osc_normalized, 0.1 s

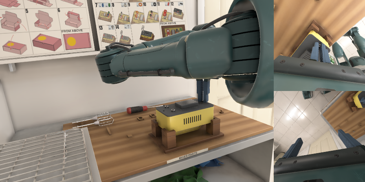R 415 -26 1237, 0 0 -100, 0 100 0, 110. L 360 245 1014, 0 0 -100, -53 -85 0, 7. Base. Camera -270 352 1213, 95 18 -25, 16 -98 -9

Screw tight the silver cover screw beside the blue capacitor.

[0.000, 0.000, 0.000, 0.000, 0.000, 0.000, -1.00, 0.002, 0.003, 0.000, 0.000, 0.001, -0.368, 1.00, 0.000, 0.000, 0.000]
